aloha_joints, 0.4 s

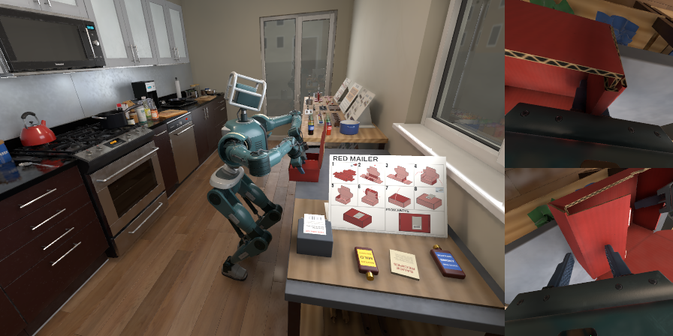R joints 102 51 -96 133 84 -55 87, 379 -57 89, 27 51 -82, -6 86 51, 56. L joints 96 54 -100 140 64 -85 92, 374 181 23, 41 4 -91, -7 100 1, 9. Torso joints 252. Base. Camera 525 -1271 648, -31 85 -42, 95 32 -6
[1.673, 0.949, -1.743, 2.444, 1.120, -1.481, 1.603, 0.08, 1.778, 0.886, -1.670, 2.315, 1.471, -0.953, 1.515, 0.51, 0.252, 0.000, 0.000, 0.000]

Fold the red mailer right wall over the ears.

[1.672, 0.951, -1.743, 2.449, 1.112, -1.476, 1.598, 0.06, 1.887, 0.633, -1.745, 2.282, 1.363, -1.202, 1.698, 0.49, 0.252, 0.000, 0.000, 0.000]
